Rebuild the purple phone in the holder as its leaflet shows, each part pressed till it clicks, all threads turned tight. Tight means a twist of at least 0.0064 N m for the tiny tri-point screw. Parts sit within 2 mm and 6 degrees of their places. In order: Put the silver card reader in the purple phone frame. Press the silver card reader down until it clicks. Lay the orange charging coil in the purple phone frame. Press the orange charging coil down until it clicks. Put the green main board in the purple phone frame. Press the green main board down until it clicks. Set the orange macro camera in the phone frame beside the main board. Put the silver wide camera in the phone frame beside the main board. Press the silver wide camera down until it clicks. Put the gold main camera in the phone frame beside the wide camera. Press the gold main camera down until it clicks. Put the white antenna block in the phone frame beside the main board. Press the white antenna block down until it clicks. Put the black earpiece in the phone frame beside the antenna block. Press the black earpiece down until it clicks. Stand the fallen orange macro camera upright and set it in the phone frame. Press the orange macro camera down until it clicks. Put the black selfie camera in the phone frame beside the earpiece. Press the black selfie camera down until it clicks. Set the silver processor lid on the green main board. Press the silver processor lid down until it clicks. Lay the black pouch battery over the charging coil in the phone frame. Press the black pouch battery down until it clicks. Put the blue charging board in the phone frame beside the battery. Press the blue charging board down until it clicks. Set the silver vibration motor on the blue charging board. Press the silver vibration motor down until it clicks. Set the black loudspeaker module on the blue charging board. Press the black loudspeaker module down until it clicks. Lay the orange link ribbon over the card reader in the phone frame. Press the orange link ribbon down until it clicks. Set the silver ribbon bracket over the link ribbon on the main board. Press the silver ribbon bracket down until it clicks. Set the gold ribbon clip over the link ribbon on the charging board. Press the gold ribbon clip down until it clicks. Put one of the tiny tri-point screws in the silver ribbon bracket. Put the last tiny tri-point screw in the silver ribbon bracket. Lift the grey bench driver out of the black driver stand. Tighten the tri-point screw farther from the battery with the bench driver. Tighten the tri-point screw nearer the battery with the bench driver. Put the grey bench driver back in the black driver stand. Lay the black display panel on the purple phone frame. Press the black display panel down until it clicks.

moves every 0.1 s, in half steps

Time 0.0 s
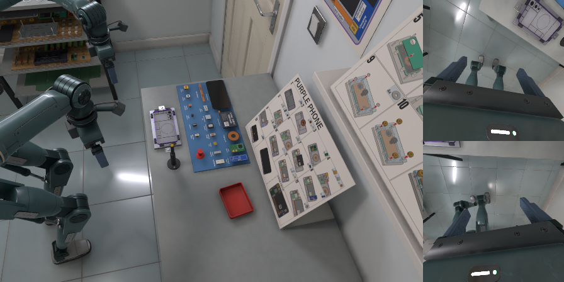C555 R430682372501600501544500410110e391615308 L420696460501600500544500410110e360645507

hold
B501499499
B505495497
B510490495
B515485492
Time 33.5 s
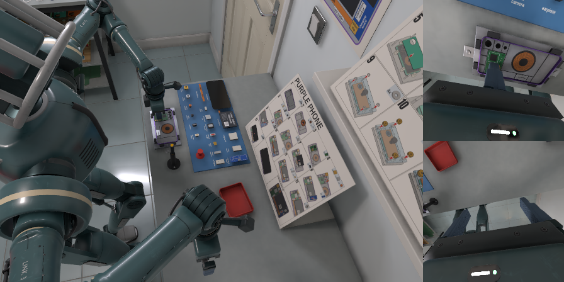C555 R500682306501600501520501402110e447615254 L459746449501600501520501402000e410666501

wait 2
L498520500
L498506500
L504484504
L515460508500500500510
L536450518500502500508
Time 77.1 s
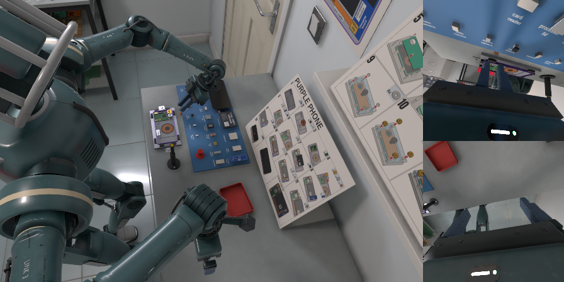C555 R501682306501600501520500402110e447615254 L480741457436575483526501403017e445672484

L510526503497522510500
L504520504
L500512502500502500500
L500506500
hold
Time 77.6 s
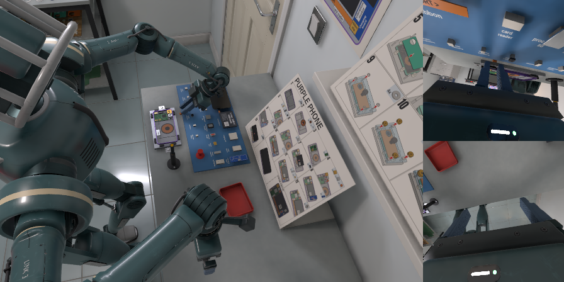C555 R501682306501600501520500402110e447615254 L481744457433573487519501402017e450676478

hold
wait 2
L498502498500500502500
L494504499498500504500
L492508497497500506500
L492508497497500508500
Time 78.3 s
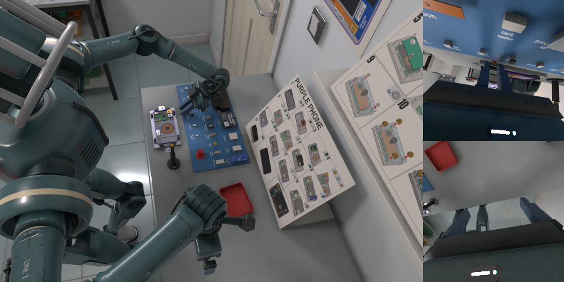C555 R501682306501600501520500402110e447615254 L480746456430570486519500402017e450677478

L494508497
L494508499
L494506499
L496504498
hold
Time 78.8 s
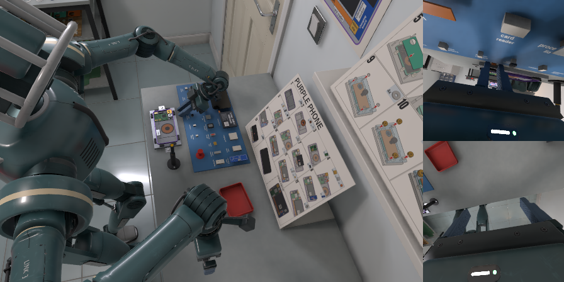C555 R501682306501600501520500402110e447615254 L478747456429569486519500402017e450678477

hold
L500500500500500500492
hold
hold
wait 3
L500496500
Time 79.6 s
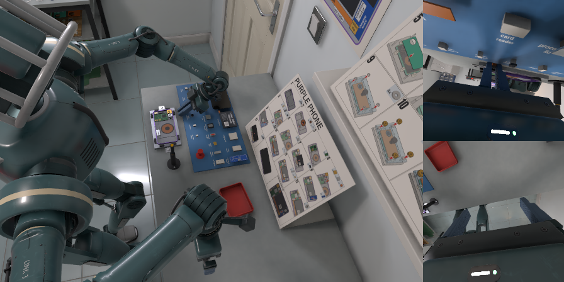C555 R501682306501600501520500402110e447615254 L478747456429569486519500402009e450678477

L500492500500500498500
L500486502501500492500
L502486502504500481500
L506490503508500461500
L513496505512500444500
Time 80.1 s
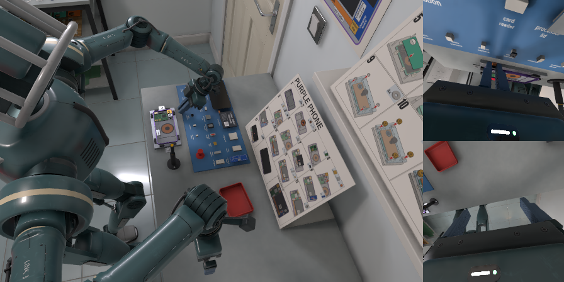C555 R501682306501600501520500402110e447615254 L479744456441580489519500402009e444673484

L513500505513500434500
L515504504513500430500e417470553
L514510503513500430500
L512512501513500434500
L508510499511500449500
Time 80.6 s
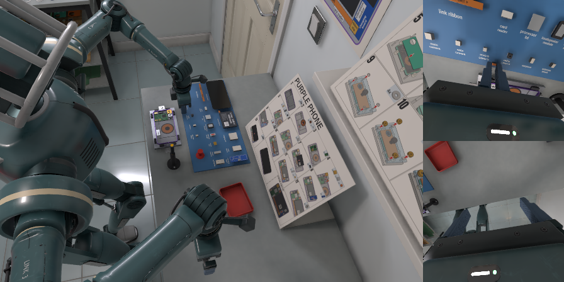C555 R500682306501600501520500402110e447615254 L483746458506600502520500402009e423667497

L506504499506500465500
L504502500502500482500
hold
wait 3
L500502502
hold
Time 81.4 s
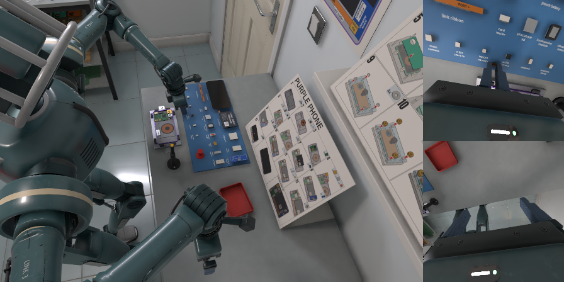C555 R501682306501600501520500402110e447615254 L483747458518598503520500402009e417667499

L498504502
L498504502
L498504502500500502500
hold
L500502500
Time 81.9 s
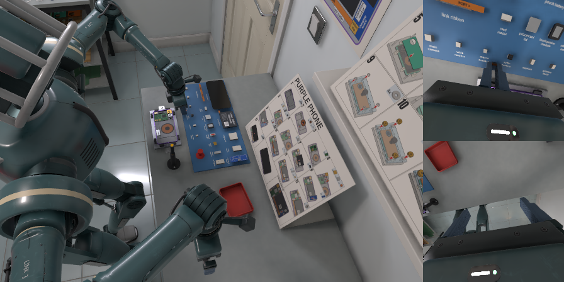C555 R501682306501600501520500402110e447615254 L483747458517599503520500402009e417668499

L500502500500500500508
hold
hold
hold
L500500500498500502500
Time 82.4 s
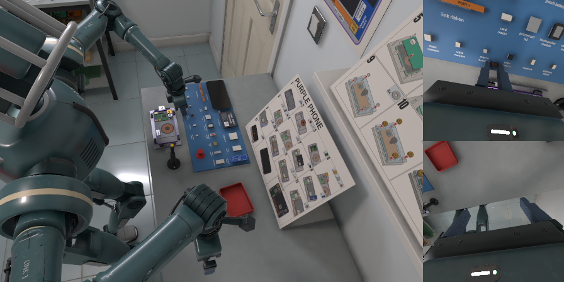C555 R501682306501600501520500402110e447615254 L483748458517599503520500402017e417668499

L502496500496500519500
L504494502492500539500
L504494502488500558500
L504494502487500568500
L506494499485502570500
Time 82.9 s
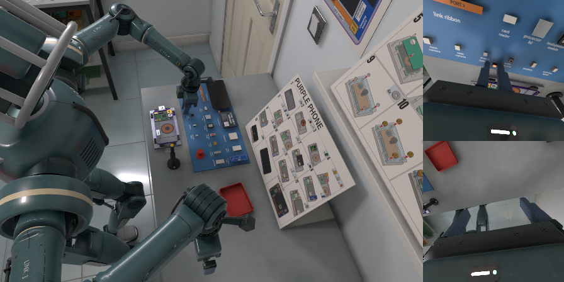C555 R501682306501600501520500402110e447615254 L484747459476597495520500402017e433669492

L506496499485500568500
L504498502488500560500
L502498502491500549500
L502498502495500529500
hold
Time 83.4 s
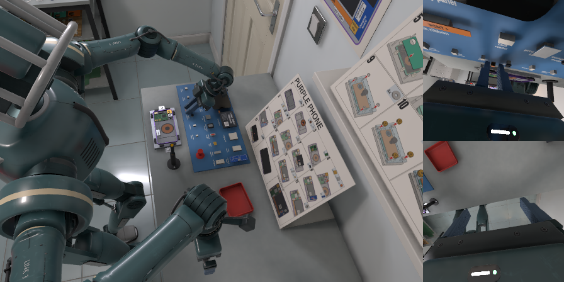C555 R501682306501600501520500402110e447615254 L485746458433573486519499402017e453677475

hold
hold
hold
hold
L498500500500500502500
L496502500
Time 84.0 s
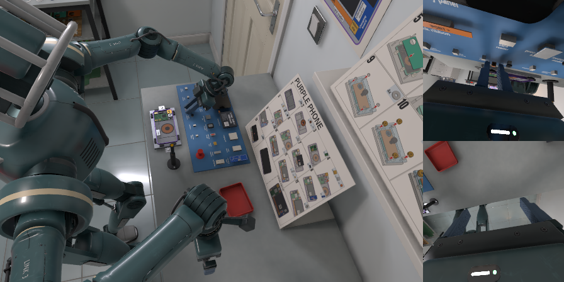C555 R501682306501600501520500402110e447615254 L485746458433573486519499402017e453677474

L496504500500500504500
hold
hold
hold
L500500500500500500492
hold
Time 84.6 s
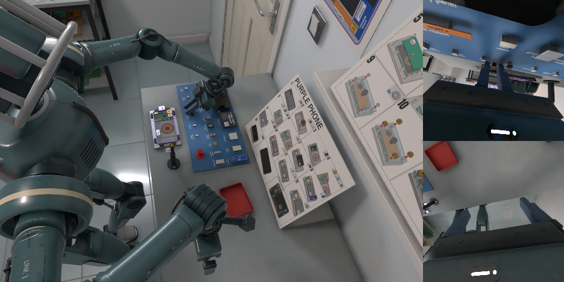C555 R501682306501600501520500402110e447615254 L484746459431572487519500402017e453677474

hold
hold
L500500500500500500497
hold
hold
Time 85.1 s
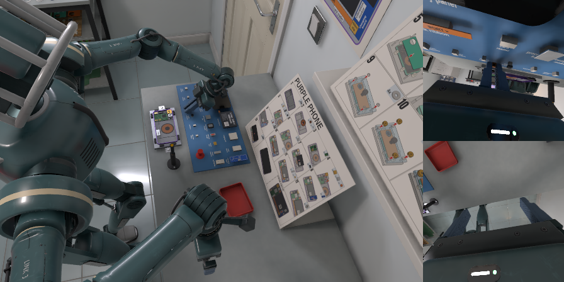C555 R501682306501600501520500402110e447615254 L484746459431571487519500402009e453677474

L498498500501500494500
L498496500503500486500
L498494500505500473500e466470544
L498496498508500463500
L496500498511500451500
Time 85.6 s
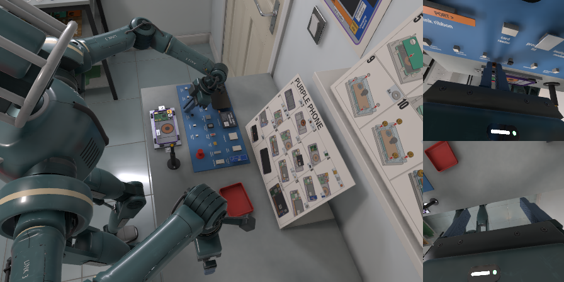C555 R501682306501600501520500402110e447615254 L484745458443581489519500402009e446672483

L496502498512500442500
L498500498512500438500
L498502498512500438500
L498504498512500438500
L498506498512500440500
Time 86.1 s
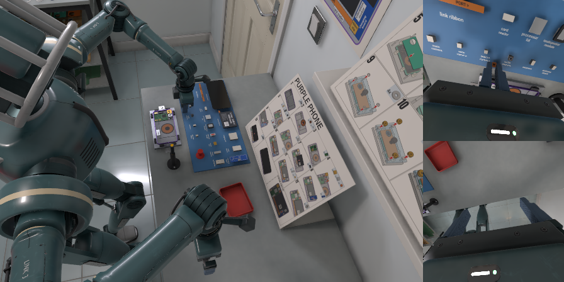C555 R501682306501600501520500402110e447615254 L483746459495600500520501402009e423667497

L498506496509500449500
L498502496508502461500
L498502500506502477500
L500500500501500492500
L502500500
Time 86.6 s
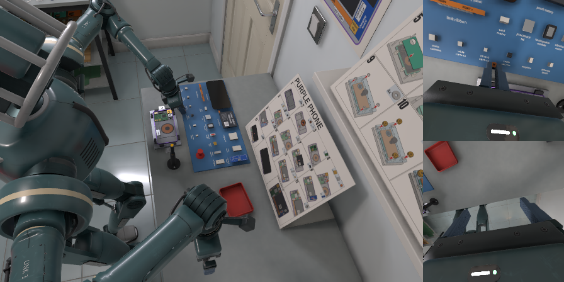C555 R501682306501600501520500402110e447615254 L483747458531595506520500402009e412667500

hold
hold
hold
L500502500
hold
L500504500498500502500
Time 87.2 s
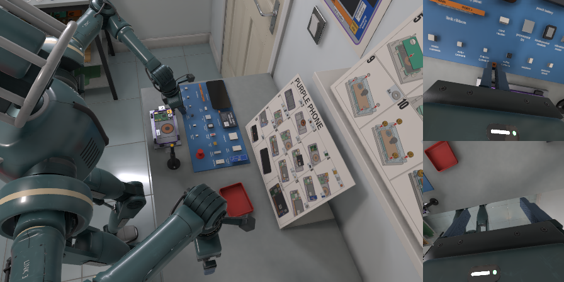C555 R501682306501600501520500402110e447615254 L483747458531595506520500402009e412667500

hold
hold
L500502500500500500508
hold
hold
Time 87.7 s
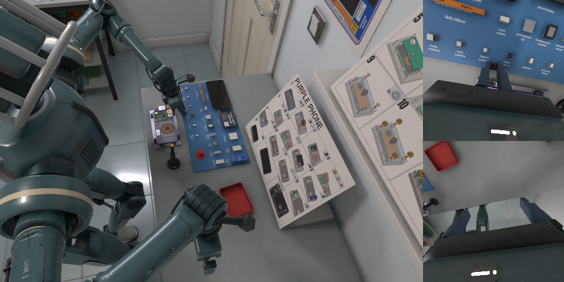C555 R501682306501600501520500402110e447615254 L483747458530595506520500402017e413668500

hold
L500498500498500504500
L502490502496500517500
L504482502495500531500
L504480502494500537500
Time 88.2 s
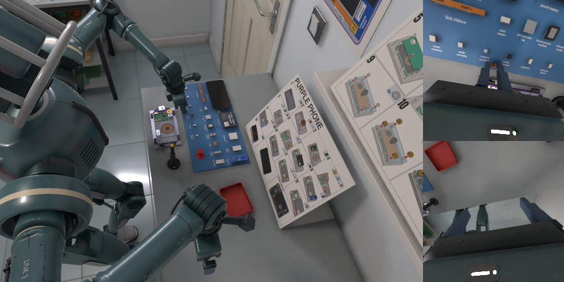C555 R501682306501600501520500402110e447615254 L483745458515599503520500402017e417667499

L502482500492500535500
L502488498494500523500e533488490
Le514492497
hold
hold
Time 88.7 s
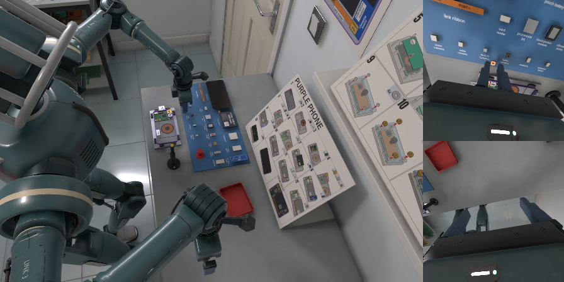C555 R501682306501600501520500402110e447615254 L484743458501600500520500402017e423665497

hold
L498506500500496500500
L494510501500490500500
L494516501500492502500
L498518500500496500500
L500518500500498500500
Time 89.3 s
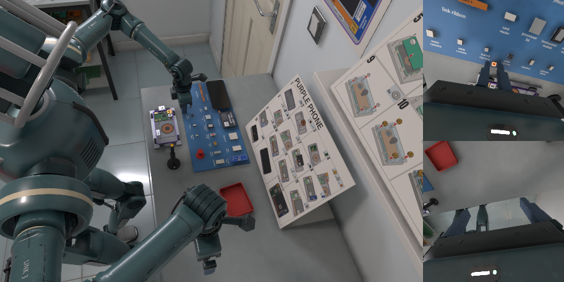C555 R500682306501600501520500402110e447615254 L483745458501600500525500403017e423666497

L500514500
L500508500
hold
hold
L500500500500500500492
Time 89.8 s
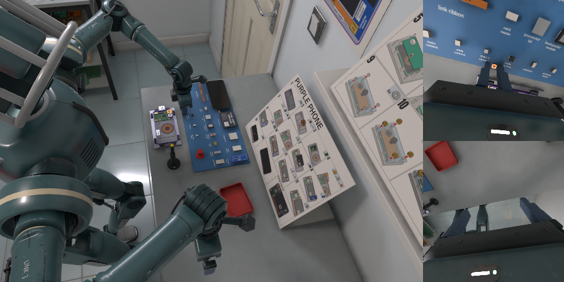C555 R501682306501600501520500402110e447615254 L483748458501600500525500403016e423667497

hold
hold
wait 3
L500492500
L500480498
L496466496
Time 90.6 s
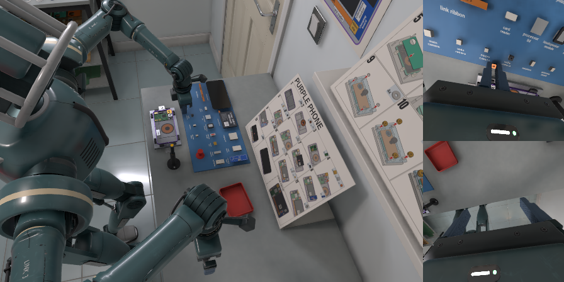C555 R501682306501600501520500402110e447615254 L483746458501600500525500403009e423666497

L487456489
L469462475502504500500
L454474465502508500500
L452496463500508498500
L456516468
